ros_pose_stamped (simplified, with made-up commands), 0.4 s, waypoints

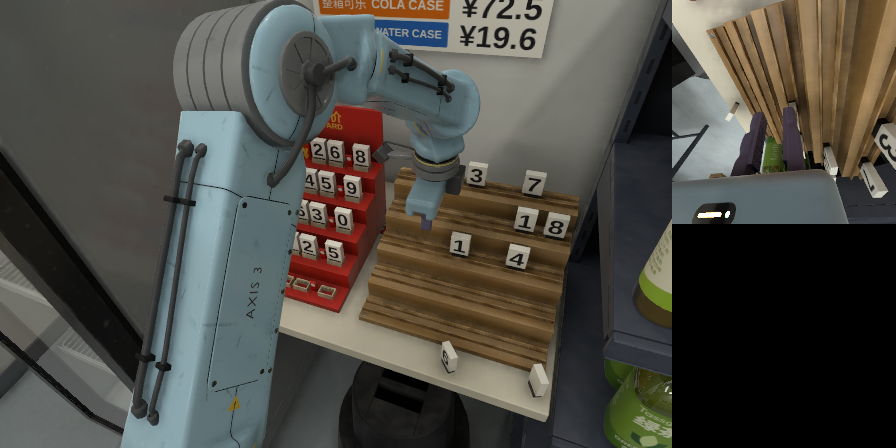R 610 -51 178, 0 3 -100, 100 0 0, 20. Base. Camera 78 -176 678, 63 36 -69, 41 -91 -11
pose: {position: {x: 0.6100, y: -0.0506, z: 0.1784}, orientation: {x: -0.707, y: -0.707, z: -0.007, w: 0.011}}
gripper: {position: 0.0200}
base: {forward: 0.0000, left: 0.0000, turn_left: 0.000}

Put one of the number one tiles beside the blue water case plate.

pose: {position: {x: 0.6232, y: -0.1004, z: 0.1673}, orientation: {x: -0.707, y: -0.707, z: 0.001, w: 0.001}}
base: {forward: 0.0000, left: -0.0001, turn_left: 0.000}
